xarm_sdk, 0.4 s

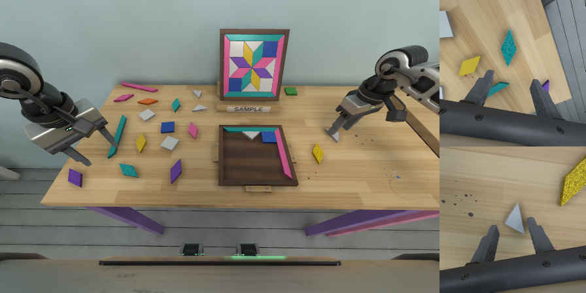R 457 -390 897, -1 0 -100, -33 94 0, 47. L 330 300 952, 0 0 -100, -75 66 0, 60. Base. Head 0 55. Camera 112 0 1285, 57 0 -82, 0 -100 0
right.set_servo_cartesian([456.7, -390.0, 897.5, 179.9, -0.3, -160.8])
right.set_gripper_position(365)
left.set_servo_cartesian([329.6, 300.3, 952.0, 180.0, -0.1, -131.0])
left.set_gripper_position(465)
base.move(0.0, 0.0, 0.0)
head.move(0.1, 55.0)

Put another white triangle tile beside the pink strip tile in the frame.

right.set_servo_cartesian([456.6, -390.0, 879.0, 179.9, -0.3, -160.7])
left.set_servo_cartesian([329.7, 300.3, 952.0, 180.0, -0.1, -131.0])
left.set_gripper_position(469)
